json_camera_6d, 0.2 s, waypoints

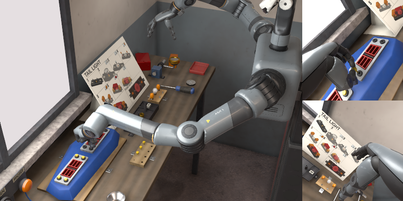R 50 -302 1909, 0 83 56, -96 -16 23, 96, tips 17 -13 122, 29 106 123, 6 107 125, -18 107 121. L -255 177 1680, 2 74 67, 66 50 -57, 0, tips 17 -34 108, 25 -55 110, 6 -45 63, -13 -42 57. Base. Camera 1181, 1 -83 -56
{"right": {"position": [0.050, -0.302, 1.909], "rotation": [-0.277, 0.538, -0.796, -0.961, -0.160, 0.227], "gripper": 0.096, "thumb": [0.017, -0.013, 0.122], "index": [0.029, 0.106, 0.123], "middle": [0.006, 0.107, 0.125], "ring": [-0.018, 0.107, 0.121]}, "left": {"position": [-0.255, 0.177, 1.680], "rotation": [0.754, -0.448, 0.481, 0.657, 0.496, -0.568], "gripper": 0.000, "thumb": [0.017, -0.034, 0.108], "index": [0.025, -0.055, 0.110], "middle": [0.006, -0.045, 0.063], "ring": [-0.013, -0.042, 0.057]}, "base": [0.000, 0.000, 0.000]}

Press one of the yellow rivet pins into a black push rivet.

{"right": {"position": [0.050, -0.302, 1.909], "rotation": [-0.278, 0.538, -0.796, -0.961, -0.160, 0.227], "gripper": 0.096, "thumb": [0.017, -0.013, 0.122], "index": [0.029, 0.106, 0.124], "middle": [0.006, 0.107, 0.125], "ring": [-0.018, 0.107, 0.121]}, "left": {"position": [-0.255, 0.182, 1.683], "rotation": [0.754, -0.448, 0.481, 0.657, 0.495, -0.569], "gripper": 0.000, "thumb": [0.018, -0.040, 0.106], "index": [0.025, -0.050, 0.107], "middle": [0.006, -0.045, 0.063], "ring": [-0.013, -0.042, 0.057]}, "base": [0.000, 0.000, -0.001]}
